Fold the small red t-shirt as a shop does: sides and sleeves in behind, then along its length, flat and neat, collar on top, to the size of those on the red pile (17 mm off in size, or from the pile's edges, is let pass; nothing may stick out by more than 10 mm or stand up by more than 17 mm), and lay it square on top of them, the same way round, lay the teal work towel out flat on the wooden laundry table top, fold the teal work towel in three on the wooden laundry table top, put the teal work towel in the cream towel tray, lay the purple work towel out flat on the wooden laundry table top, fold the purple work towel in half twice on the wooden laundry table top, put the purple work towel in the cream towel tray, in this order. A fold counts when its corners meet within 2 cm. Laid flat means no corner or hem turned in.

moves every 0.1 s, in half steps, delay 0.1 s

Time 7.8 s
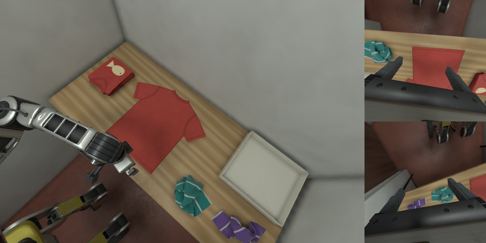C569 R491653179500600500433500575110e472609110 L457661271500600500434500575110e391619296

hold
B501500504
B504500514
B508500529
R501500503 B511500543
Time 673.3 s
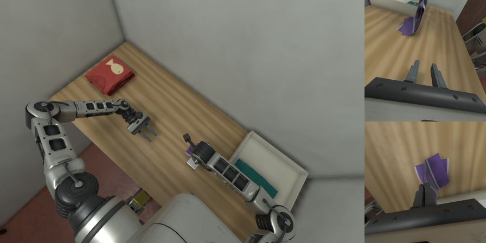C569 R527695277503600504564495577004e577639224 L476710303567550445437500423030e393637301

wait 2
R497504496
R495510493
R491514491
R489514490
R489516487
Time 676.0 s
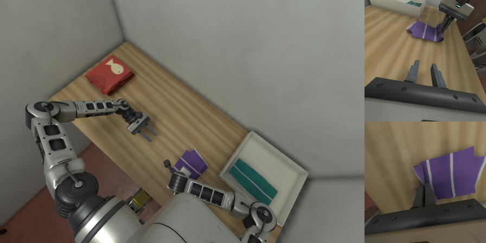C569 R510717256508599510563487576004e571653223 L476710303567550445437500423030e393637301

R496500498500500500500
hold
hold
R504492505 L505500503
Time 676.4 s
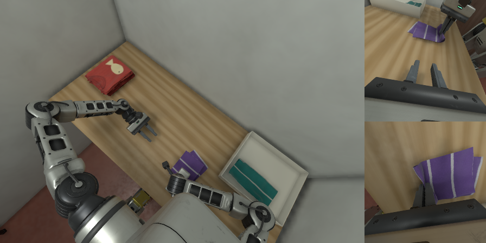C569 R509717255509599511563486576004e571654223 L476710303567550445437500423030e393637301

R509484509499500502500 L511500506
R513478514 L515500510
R514474516497500501500 L517500511
R516472517497500501500 L519498512
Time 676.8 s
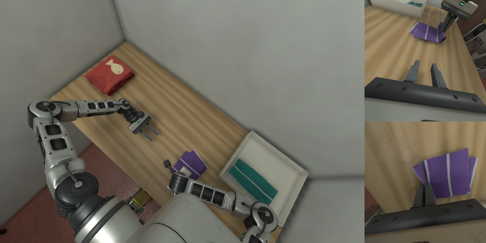C569 R511714257508599510563487576004e572652223 L478710304567550445437500423030e394638302

R515470519499500502500 L521498511498500499500
R518468521499500502500 L525500513
R519466524497500501500 L524500515
R520466526496500503500 L526498516e524502515
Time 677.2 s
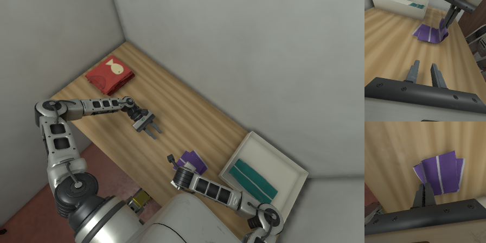C569 R514708261507599509564489576004e574648223 L482710307567549445437500423030e398640304

R522464527 L526498518
R525462529499500502500 L528500519
R526462532497500501500 L529500518
R528462533 L531500519
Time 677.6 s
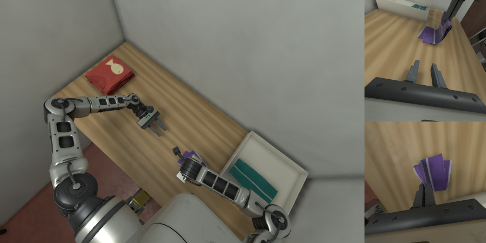C569 R519700267505600508564491576004e576643223 L488709311567549444436500423030e403641307

R529462535499500502500 L531498519499500497500
R531462536499500502500 L531498519
R531462539 L531500519500500500497
R530464538 L533500519
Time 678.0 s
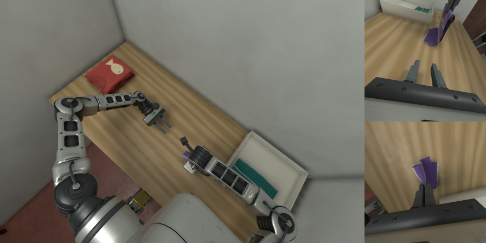C569 R525692274504600506564493576004e577638224 L495709315568548444436500423030e409643309

R531464539 L533498519
R531464539 L533498519
R531466539 L531500519
R533472540 L530500520498500499500
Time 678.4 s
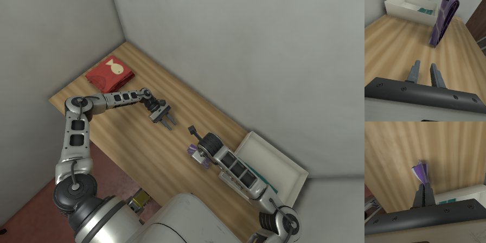C569 R532684283504600506564493576004e576633225 L502709319568548444436500423027e416645311

R533476540 L528500519
R532486537 L529500518
R532494537 L527498517
R531496536 L527498517
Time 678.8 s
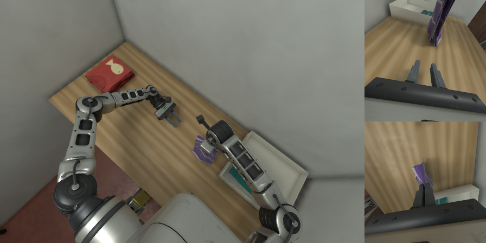C569 R539679291504600505564493576004e575629227 L508709323568547444436499423027e423648313

R529498535 L524500515
R528498533504500497500 L523500512501498498500
R524498531 L523500512
R524498528 L519500512
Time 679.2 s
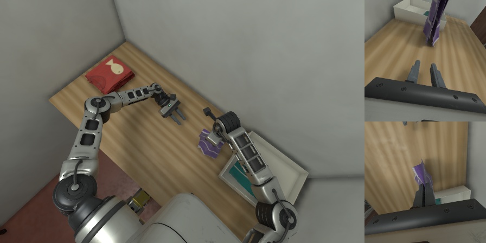C569 R545678298504600506564493576004e572628230 L513709326568547444436500423027e430649313

R522500527501498498500 L517500511
R519500524504498497500 L515500510
R517500520 L513498509498500499500
R510500512
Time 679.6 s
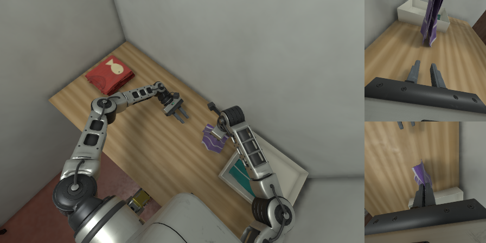C569 R550678305506600508563490577004e569627232 L517709329568547444437500423027e435650313

L504500502500500500500
hold
hold
hold
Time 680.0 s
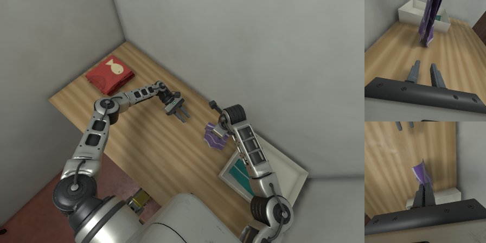C569 R551678307506599509563489577004e568627233 L519709329568546444437500423027e437651313

hold
hold
hold
hold
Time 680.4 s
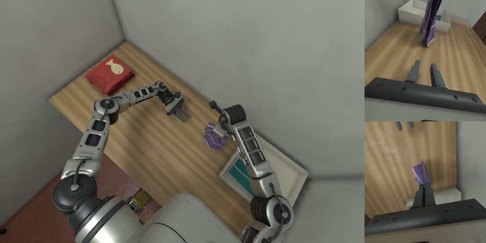C569 R552678307506599509563489577004e568627233 L519709329568546444437500423027e437651313

hold
hold
hold
hold
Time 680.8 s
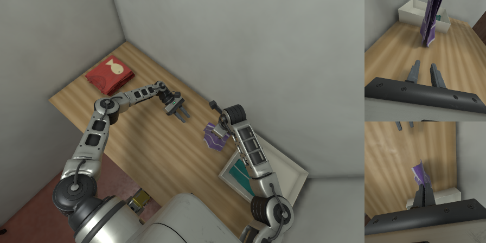C569 R552678306506599509563489577004e568627233 L519709329568546444437500423027e437651313

hold
hold
hold
hold
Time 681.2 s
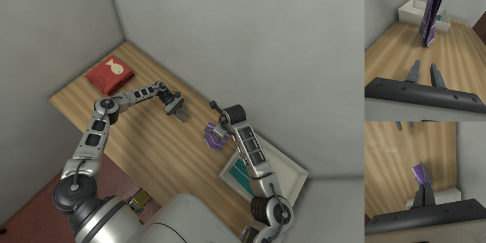C569 R552678306506599509563489577004e568627233 L519709329568546444437500423027e437651313

hold
hold
hold
hold
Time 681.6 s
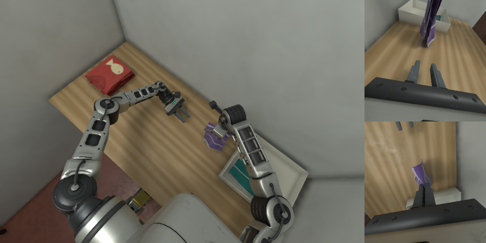C569 R552678306506599509563489577004e568627233 L519709329568546444437500423027e437651313

hold
hold
L506500497498500499497
L514498494497500496500
L520496492497500496500
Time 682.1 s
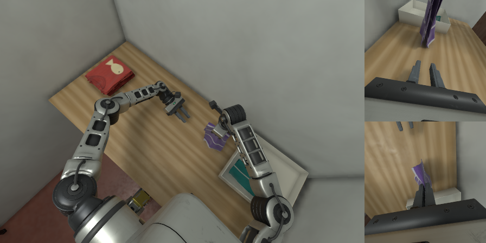C569 R552678306506599509563489577004e568627233 L520708329569546443437500423024e437651313

L522496493497500496500
L527498492496500495500
L529498488496500495497
L530498486496500495500
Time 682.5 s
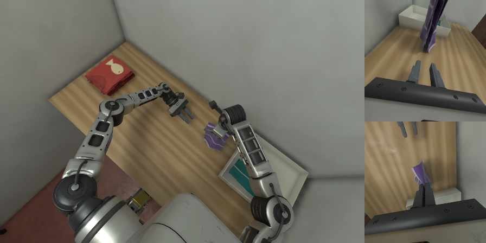C569 R552678306506599509563489577004e568627233 L525708327570542442437500423021e441652312

L533498485497500494500
L533500484497500494500
L534500482497500496500e524502497
L534500479496500498500
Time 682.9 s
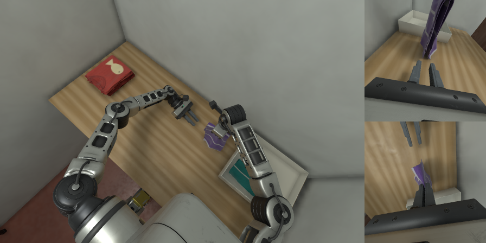C569 R552678306506599509563489577004e568627233 L531707324572538441436500423021e446655311

L531498480497500496500
L527500478
L527502478
L527504478498500499500
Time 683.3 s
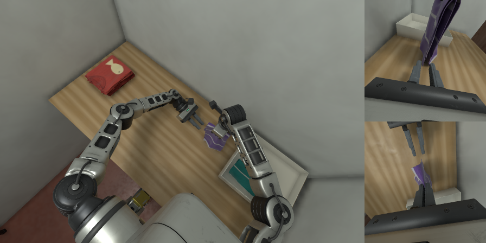C569 R552678307506599509563489577004e568627233 L538707319572535440436500423021e449655310

L525504479
L523504483
L520504483
L516506486
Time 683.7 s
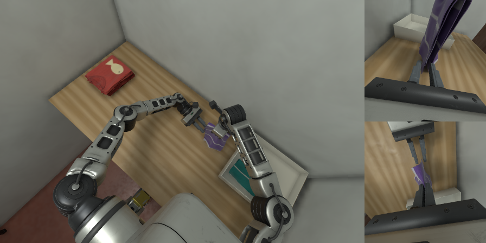C569 R552678306506599509563489577004e568627233 L543708315572534440436500423021e452657309

L513504489
L508502493
hold
L500502500498498499497
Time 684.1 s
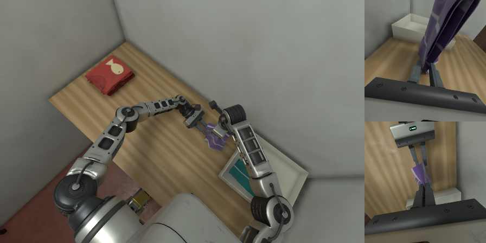C569 R552678306506599509563489577004e568627233 L546709313572534440436500423021e454657308

L499500502498500499496
L499500502500500500500
L500498500501500498503
hold
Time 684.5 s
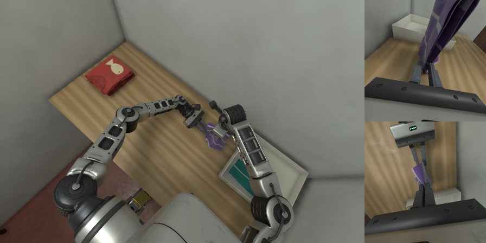C569 R552678306506599509563489577004e568627233 L546709313573534440436500423017e454658308

L500500500500500500500
hold
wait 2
L501500503
L500500504500500500497
